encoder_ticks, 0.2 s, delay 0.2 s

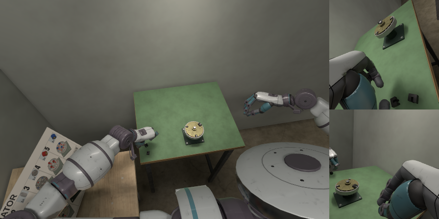R joints 50 76 -21 126 108 -46 -3, 564 -222 185, -8 50 -86, 75 60 28, 0, tips 20 51 152, 30 65 154, 5 64 154. L joints 100 88 -89 130 86 -38 -26, 539 319 48, 17 5 -98, -47 88 -4, 17, tips 24 -32 134, 26 -84 135, 8 -54 93. Torso joints 429. Base. Camera 45 285 1029, 58 -8 -81, -13 -99 0
2621,2913,1804,3480,3277,1529,2016,0,20,51,152,30,65,154,5,64,154,3190,3046,1040,3522,3023,1613,1750,17,24,-32,134,26,-84,135,8,-54,93,429,0,0,2048

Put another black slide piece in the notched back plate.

2621,2914,1804,3480,3277,1529,2016,0,21,53,152,30,63,155,6,63,154,3176,3048,1033,3514,3032,1625,1702,16,24,-32,134,26,-84,135,8,-54,93,429,0,0,2048
